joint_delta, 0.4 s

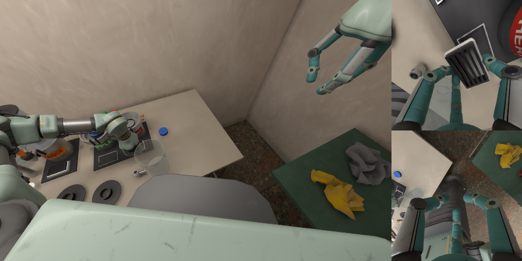R joints 126 49 -87 108 -112 142 -25, 384 -251 1352, 0 0 -100, -82 -58 0, 32, tips 0 -24 147, 20 12 146, -21 12 146. L joints 74 64 -108 111 -130 74 62, 388 356 892, 0 0 -100, 87 50 0, 39, tips 0 60 148, 9 -7 147, -8 -7 147. Torso joints 499. Base. Camera 99 8 1525, 58 6 -81, 10 -100 0

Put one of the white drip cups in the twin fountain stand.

R500500500500500500500499i500500500m501501499 L481460486432500471499485t500487500i499507498m501507498 B500500500
